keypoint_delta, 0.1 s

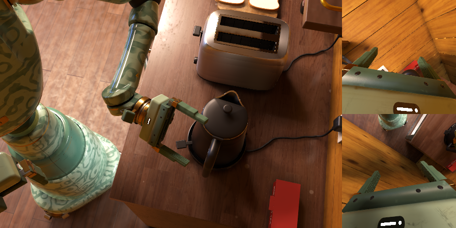R -289 609 95, 0 100 0, 85 0 53, 110. L 37 755 241, 83 -7 -56, -33 74 -59, 110. Camera 1045, -1 93 38, 100 2 0

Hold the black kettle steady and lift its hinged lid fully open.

R500500500 L474513496512507514518535540
